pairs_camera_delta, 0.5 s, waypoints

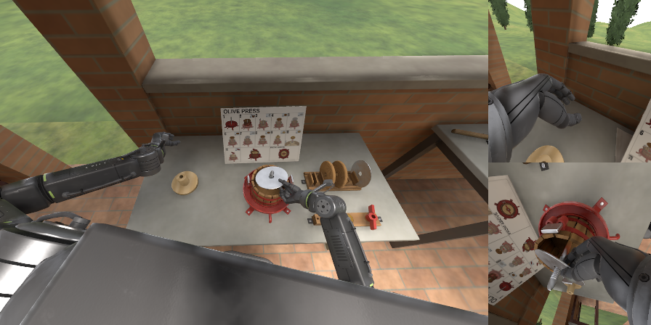R 145 78 645, -67 -60 44, -1 60 80, 2, tips 13 34 105, 21 48 106, 5 48 106, -8 36 47, -18 35 43. L -282 -93 656, 43 -15 89, 79 55 -28, 26, tips 13 -20 104, 18 -59 106, 4 -58 105, -10 -59 102, -23 -60 91. Base. Camera 775, 0 -55 -83

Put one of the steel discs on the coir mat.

R: position x=+13 y=+9 z=-10 rotation rx=+0.1 ry=+0.1 rz=-0.1 grip=+15 thumb thumb_x=+0 thumb_y=-9 thumb_z=-2 index index_x=-1 index_y=+6 index_z=-2 middle middle_x=+1 middle_y=+8 middle_z=-1 ring ring_x=+0 ring_y=-1 ring_z=+4 little little_x=+0 little_y=+0 little_z=+2 | L: position x=+0 y=+0 z=+0 grip=+1 thumb thumb_x=+0 thumb_y=+0 thumb_z=+0 middle middle_x=+0 middle_y=+0 middle_z=+0 little little_x=+0 little_y=+1 little_z=+0 | base forward=+0 left=+0 turn_left=+0.0
